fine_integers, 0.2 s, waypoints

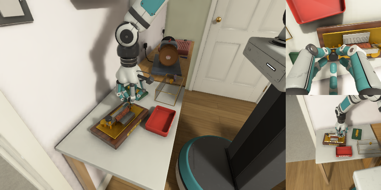R 612 177 100, -1 0 -100, 98 21 -1, 32, tips 0 -24 146, 22 -7 147, 14 19 146, -14 19 147, -23 -7 147. Camera 447 606 443, 20 -78 -59, -96 -27 2
61232,17676,9964,-19722,-24402,80,3151,0,-2368,14635,2240,-728,14688,1438,1917,14628,-1377,1920,14666,-2270,-732,14698

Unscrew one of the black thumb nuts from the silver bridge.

61207,17673,9957,-24693,-19342,1,3173,0,-2349,14635,2248,-742,14685,1389,1849,14626,-1312,1889,14672,-2285,-726,14695
